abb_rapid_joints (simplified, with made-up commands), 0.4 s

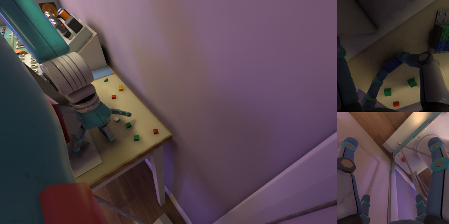R joints 11 39 -86 97 -164 60 172, 122 -222 671, -1 0 -100, 0 100 0, 126, tips 0 -73 123, 72 0 123, 0 72 123, -72 0 123. L joints 33 80 -101 126 25 -47 0, 174 389 823, 5 1 -100, -10 99 0, 28, tips 0 20 123, 93 0 111, 0 -22 123, -92 0 112. Torso joints 592. Base. Head 47 45. Camera 131 60 1188, 48 52 -71, 73 -68 0
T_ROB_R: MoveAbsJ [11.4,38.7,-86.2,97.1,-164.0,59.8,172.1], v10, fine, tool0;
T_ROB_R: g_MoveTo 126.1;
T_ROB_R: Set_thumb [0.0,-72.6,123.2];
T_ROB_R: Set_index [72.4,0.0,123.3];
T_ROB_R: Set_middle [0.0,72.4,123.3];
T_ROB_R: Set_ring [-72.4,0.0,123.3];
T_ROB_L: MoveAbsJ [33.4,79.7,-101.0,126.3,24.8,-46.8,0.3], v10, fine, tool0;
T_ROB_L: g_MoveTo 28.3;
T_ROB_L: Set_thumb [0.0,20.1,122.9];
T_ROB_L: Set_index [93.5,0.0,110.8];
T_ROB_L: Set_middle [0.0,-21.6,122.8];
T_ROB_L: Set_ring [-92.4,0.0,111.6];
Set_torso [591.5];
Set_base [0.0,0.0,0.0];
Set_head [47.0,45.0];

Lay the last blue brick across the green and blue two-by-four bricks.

T_ROB_R: MoveAbsJ [11.5,38.7,-86.2,97.3,-164.0,59.9,172.1], v10, fine, tool0;
T_ROB_R: Set_ring [-72.3,0.0,123.3];
T_ROB_L: MoveAbsJ [33.6,85.4,-96.0,126.3,34.2,-45.6,20.7], v150, fine, tool0;
T_ROB_L: g_MoveTo 13.1;
T_ROB_L: Set_thumb [0.0,16.4,121.7];
T_ROB_L: Set_index [85.6,0.0,116.6];
T_ROB_L: Set_middle [0.0,-14.7,119.9];
T_ROB_L: Set_ring [-84.6,0.0,117.1];
Set_torso [590.7];
Set_base [0.2,0.0,0.0];
Set_head [46.9,44.9];
